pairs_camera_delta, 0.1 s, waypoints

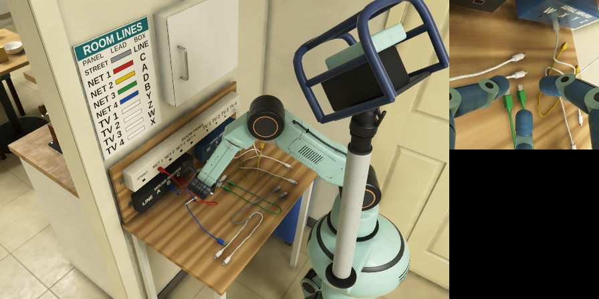R -62 99 1519, 7 -9 99, 90 -41 -10, 33, tips 0 -24 147, 21 12 147, -22 12 146. Base. Camera 1200, -1 -76 -64

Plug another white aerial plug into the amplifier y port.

position x=+26 y=+17 z=+61 rotation rx=-1.3 ry=+12.4 rz=+11.7 grip=-1 thumb thumb_x=+0 thumb_y=+0 thumb_z=+0 index index_x=+0 index_y=+0 index_z=+0 middle middle_x=+0 middle_y=+0 middle_z=+1 | base forward=+0 left=+0 turn_left=+0.0
